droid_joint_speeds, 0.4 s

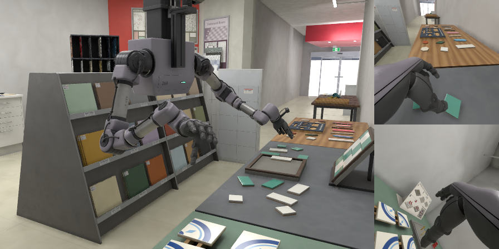R joints 0 20 126 147 55 -155, 549 -352 226, 57 -56 -61, 69 -9 72, 96, tips 15 -12 123, 26 105 124, 5 106 125, -16 106 122, -40 102 103. L joints -25 59 95 8 -69 153, 370 697 77, 54 20 -82, 44 -90 7, 40, tips 14 -8 124, 24 -83 125, 5 -43 74, -11 -40 66, -27 -38 59. Torso joints 520. Base. Camera 1110 -1033 467, -66 73 -18, 74 67 1

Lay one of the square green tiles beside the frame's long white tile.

[0.05, -0.04, -0.04, 0.00, -0.02, -0.03, 0.00, 0.000, 0.000, 0.000, 0.000, 0.000, 0.000, 0.000, 0.000, 0.000, 0.000, 0.000, 0.000, 0.000, 0.000, 0.000, 0.09, -0.04, -0.04, -0.01, -0.01, -0.08, 0.58, 0.000, 0.000, 0.000, 0.000, 0.000, 0.000, 0.000, 0.000, 0.000, 0.000, 0.000, 0.000, 0.000, 0.000, 0.000, 0.000, -0.161, -0.046, 0.003]
